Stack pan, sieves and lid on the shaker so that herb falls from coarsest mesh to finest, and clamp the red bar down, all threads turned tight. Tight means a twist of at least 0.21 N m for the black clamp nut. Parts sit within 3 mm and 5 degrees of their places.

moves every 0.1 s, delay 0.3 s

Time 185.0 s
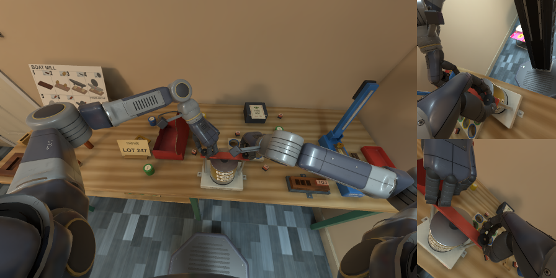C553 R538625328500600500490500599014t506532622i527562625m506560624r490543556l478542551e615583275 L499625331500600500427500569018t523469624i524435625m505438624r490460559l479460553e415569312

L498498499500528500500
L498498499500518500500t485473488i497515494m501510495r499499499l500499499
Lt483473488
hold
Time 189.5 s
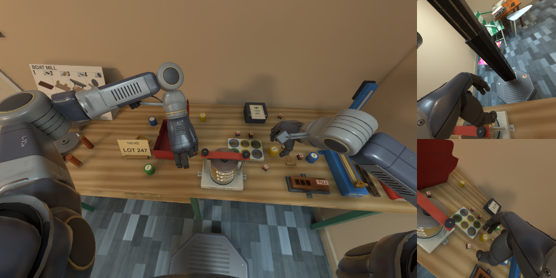C552 R562609326500600500491500600047t515515624i524578625m506577626r490541566l479539559e626576254 L480609316500600501473499596047t515484624i524422626m506422625r490460566l479461559e409560310

hold
hold
hold
hold
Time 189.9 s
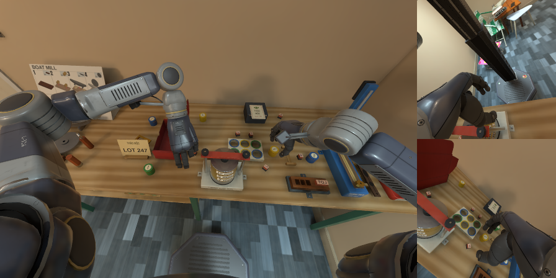C552 R562609326500600500491500600047t515515624i524578625m506577626r490541566l479539559e626576254 L480609316500600501473499596047t515484624i524422626m506422625r490460566l479461559e409560310

hold
hold
hold
hold
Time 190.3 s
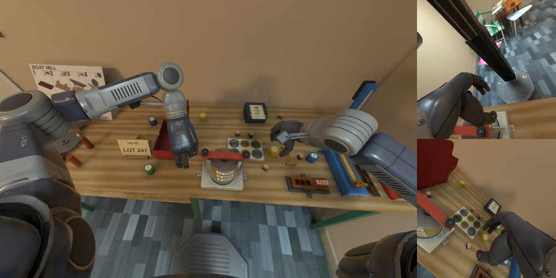C552 R562609326500600500491500600047t515515624i524578625m506577626r490541566l479539559e626576254 L480609316500600501473499596047t515484624i524422626m506422625r490460566l479461559e409560310

done
